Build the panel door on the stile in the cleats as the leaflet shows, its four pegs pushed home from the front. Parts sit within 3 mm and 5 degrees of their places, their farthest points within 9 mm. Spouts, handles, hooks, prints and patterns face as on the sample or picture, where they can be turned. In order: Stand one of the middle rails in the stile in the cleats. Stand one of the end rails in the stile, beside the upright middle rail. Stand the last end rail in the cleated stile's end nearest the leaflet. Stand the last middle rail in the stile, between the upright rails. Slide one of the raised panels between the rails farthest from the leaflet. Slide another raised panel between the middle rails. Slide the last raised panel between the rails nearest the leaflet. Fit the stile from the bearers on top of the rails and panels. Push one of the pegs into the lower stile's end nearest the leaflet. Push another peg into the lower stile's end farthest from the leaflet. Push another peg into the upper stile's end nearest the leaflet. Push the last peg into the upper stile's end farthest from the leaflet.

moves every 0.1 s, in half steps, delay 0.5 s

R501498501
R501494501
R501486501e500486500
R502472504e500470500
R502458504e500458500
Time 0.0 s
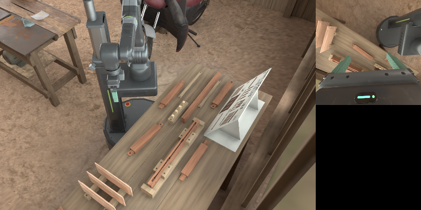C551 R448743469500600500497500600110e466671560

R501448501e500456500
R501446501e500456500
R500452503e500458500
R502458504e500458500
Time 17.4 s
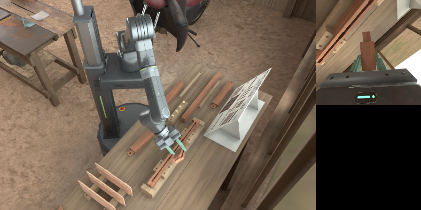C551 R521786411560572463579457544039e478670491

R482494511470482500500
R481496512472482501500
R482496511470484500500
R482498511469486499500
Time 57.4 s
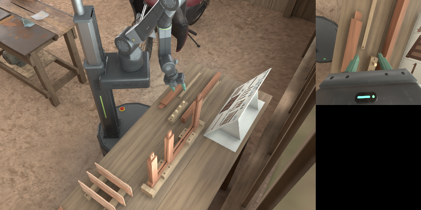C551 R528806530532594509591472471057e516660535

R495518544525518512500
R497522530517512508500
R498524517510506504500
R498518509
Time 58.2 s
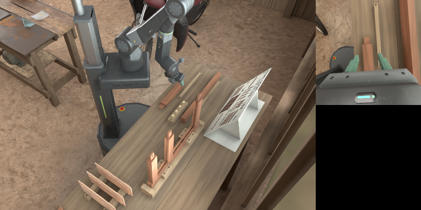C551 R527812548524591534582500443057e524669529

R500518500500500500490
R500536500
R500546500
R497544500
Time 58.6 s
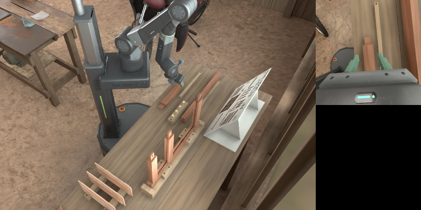C551 R527813549525591534581500442057e526671529

R497534500
R499520501
R499510501
R499506501
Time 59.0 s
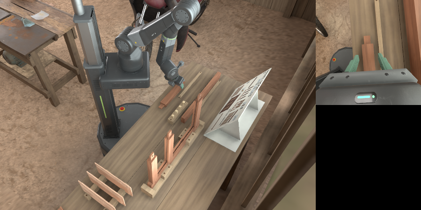C551 R527821548525591535581500442047e532678528

hold
hold
hold
R497500500500500500460
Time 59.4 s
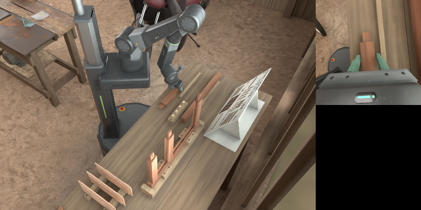C551 R527825548525591534581500442047e536685527

R499500501500498500460
R499498501500500500460
R499498501500500500500
R499500501500500500490
R500500500500500500490
R499488501500500500490
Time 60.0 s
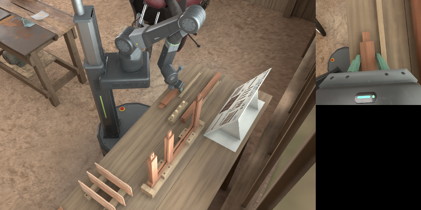C551 R527826548525591534581500442047e537685527

R499468501
R497450497499500499500
R497438494496498499500
R498442479490492496500
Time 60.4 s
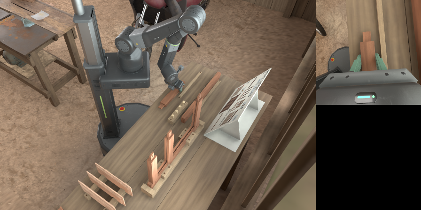C551 R527826548524591535581500442039e537685527

R497452456480486492500
R497466438474482490500
R497474432471480490500
R497480429471478490500
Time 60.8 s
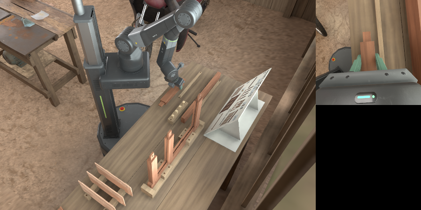C551 R527816548525591534582499442039e528674528

R495482428470478491500
R495482428470478491500
R495480431471476490500
R495478428471476490500
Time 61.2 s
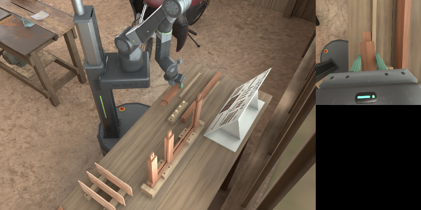C551 R527809536527594521588485455039e516663528

R500476426471478490500
R501476428471478490500
R500476426471478490500
R500474426470478491500
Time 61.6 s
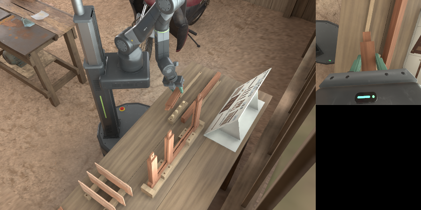C551 R526805520532595507592470475039e510659527

R500474429470478491500
R501476431470478491500
R500478429470478491500
R498478431469480493500
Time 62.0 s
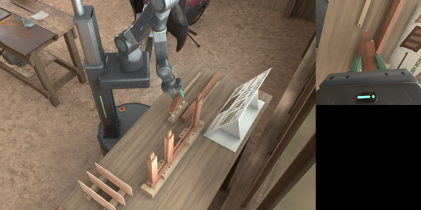C551 R526800504539592493592461498039e503657524

R498480434469480493500
R500482435467480494500
R501482436467480494500
R503482438467482494500
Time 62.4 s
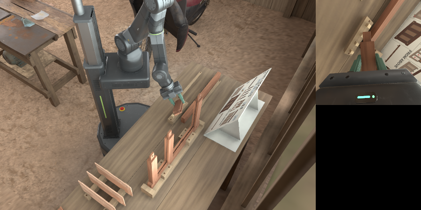C551 R526795487548585480587457525039e497656520

R503482438467482494500
R503484440466484496500
R503482440466484496500
R504480442467484494500
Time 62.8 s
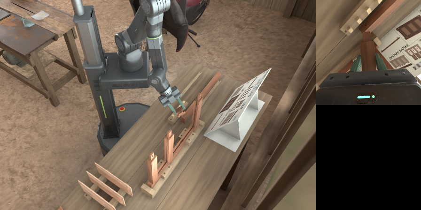C551 R526792474555578469581461545039e494657515

R505480445467484494500
R505482445464484495500
R503484446464486495500
R502488450467488494500
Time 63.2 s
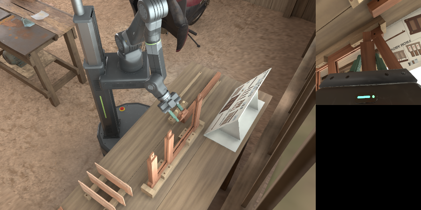C551 R527788461562567459572472563039e492661509

R501496460471490496500
R500504470477492498500
R501510482486494498500
R500512492493498499500
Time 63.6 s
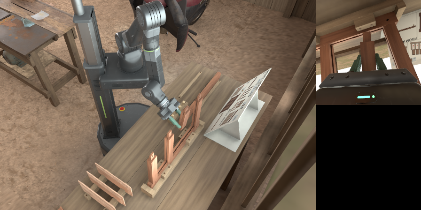C551 R528785448569553451563487576039e490665501

R499508499496500499500
R500504503
hold
hold
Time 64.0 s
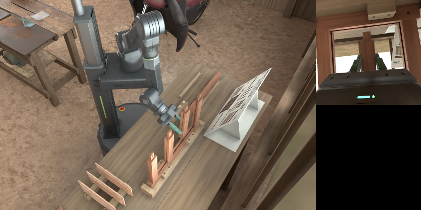C551 R528786441574543448558499581039e489672494

hold
R500506503
R500514503500500503500
R500516503
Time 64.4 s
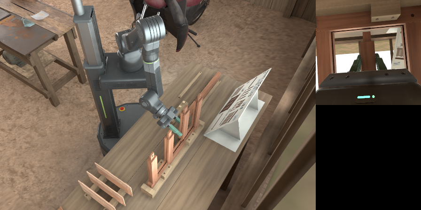C551 R528787441574542447558500581039e490674493

R500516503501500501500
R499516501501500501500
R499518501
R497522503
R497524503
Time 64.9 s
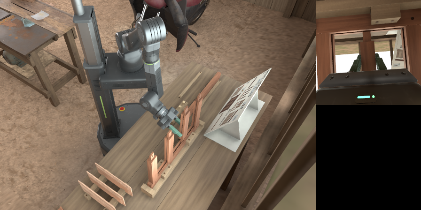C551 R528790441573543447558501581039e491675492

R500526503
R500526503
R500528503
R500528503
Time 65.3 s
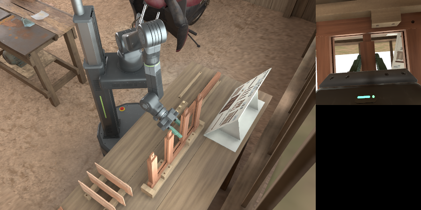C551 R528792441574543447558501582039e492678490

R500526503503500506500
R500524503
R497520503
hold
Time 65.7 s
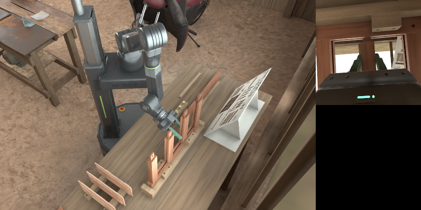C551 R528795441574542447558501582039e493681488

R499508501503500503500
R500504503501500501500
R500502503
R500500503
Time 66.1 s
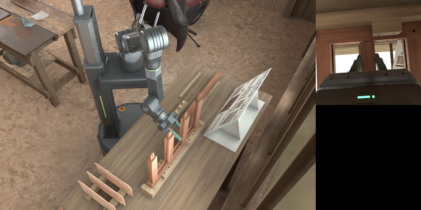C551 R528797441574543448558501582039e493683486

hold
hold
R497500503500500500500
R497500503499500499500
hold
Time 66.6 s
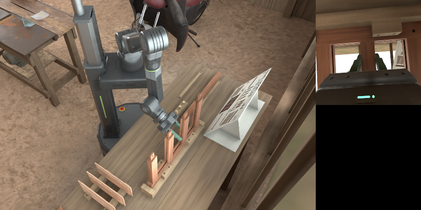C551 R528798441574543448558501582039e493683487

hold
hold
R499500501500500500518
hold
hold
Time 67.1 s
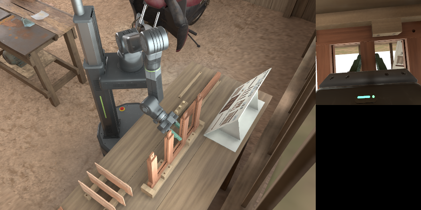C551 R528797441574542448558501582039e493683486

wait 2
R500498503
R491492510
R473482521
R456476525503506500500
R443474518506516500500
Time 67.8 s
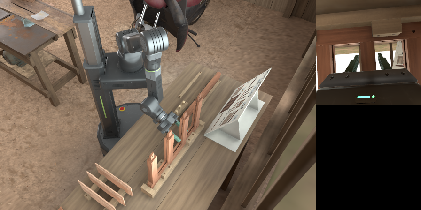C551 R528798441574542448558501582057e493683486

R441478505508526500500
R446484491510532501500
R453492484513536501500
R455496481514536499500
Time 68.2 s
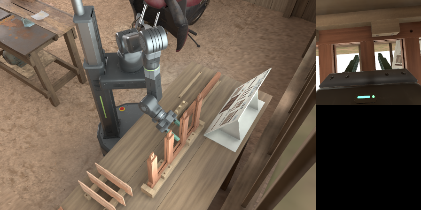C551 R524796443574542447558500581057e490680487

R457500482515536498500
R458500483515536498500
R460502488517536496500
R458502489518534495500
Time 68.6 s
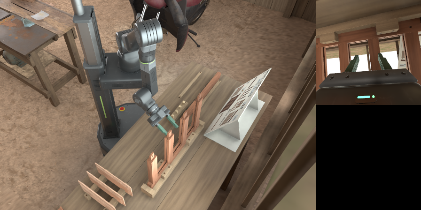C551 R511791443560547435575494566057e488673492

R460504490517534494500
R460504490517534494500
R461504489518532492500
R460506490521532492500
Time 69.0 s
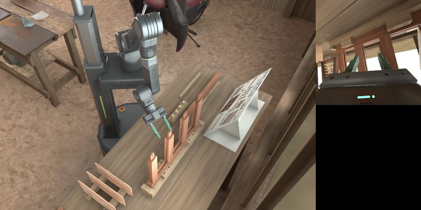C551 R503792439545553428588487546057e488669496

R458506489521532492500
R460504488521530489500
R458502486522530488500
R454502485522528488500
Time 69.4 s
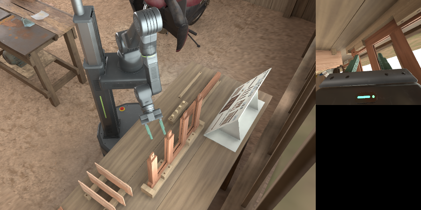C551 R494793437530561427595478520057e486666498

R453500484522526488500
R448500482523526486500
R447498481525526485500
R444498481525526485500
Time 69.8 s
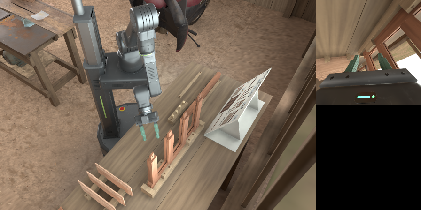C551 R486794434518571432595469494057e481663500

R441496481523524483500
R440494483523522481500
R441494484525522479500
R441496487523522478500
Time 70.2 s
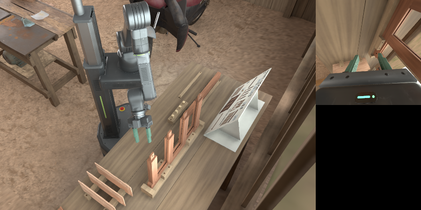C551 R475794430513580442588463469057e473661500

R443496488522522476500
R446496488520522475500
R450498487520520475500
R451500488519520474500
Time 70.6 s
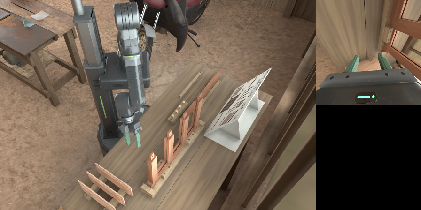C551 R463794426515588454575460448057e462661498

R454500488516520474500
R458500489514520472500
R460500488514518470500
R460500488513520468500
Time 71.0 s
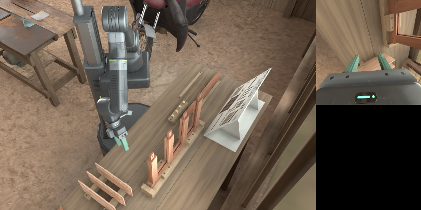C551 R451793422525590465557457430057e451664494

R458500486510520468500
R461502486509520470500
R461504486509520470500
R461504486510520468500
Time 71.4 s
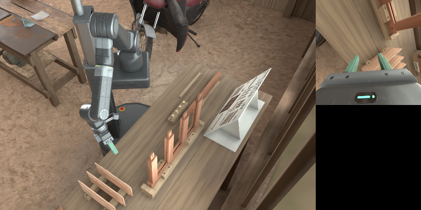C551 R441793419539588472537457418057e440670490

R460504485508520467500
R461506483507520469500
R461508483506522470500
R460510485509522470500
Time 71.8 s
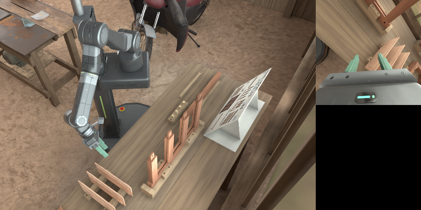C551 R432794416554579472514458410057e428677487

R458512486509522470500
R458512486507520469500
R460514488507520469500
R460516488507522469500
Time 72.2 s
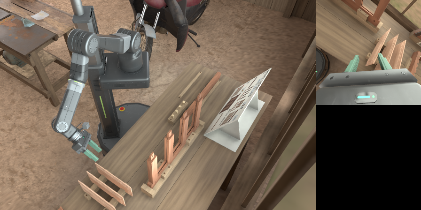C551 R423795412567566467491463407057e417686484

R461518486507522469500
R463520488507520469500
R468520487507518471500
R475520486507518474500
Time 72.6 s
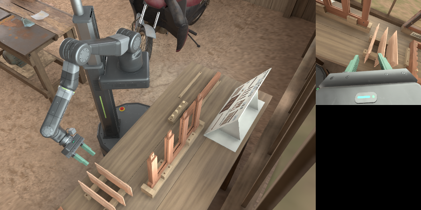C551 R413798409575552460469474409057e406698483

R487518485505514480500
R498516487502508486500
R507510490501504493500
R510504492
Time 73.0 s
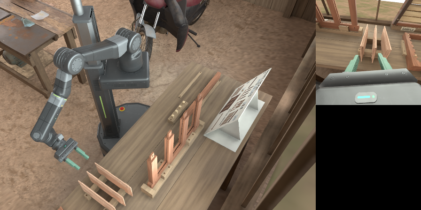C551 R405803406579537451451489414057e397710483

R507500498500502500500
hold
R501498501
hold
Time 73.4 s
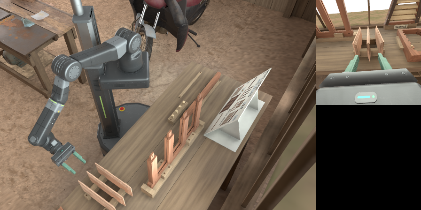C551 R402807402579528445443499418057e395717482

hold
hold
hold
R503498503
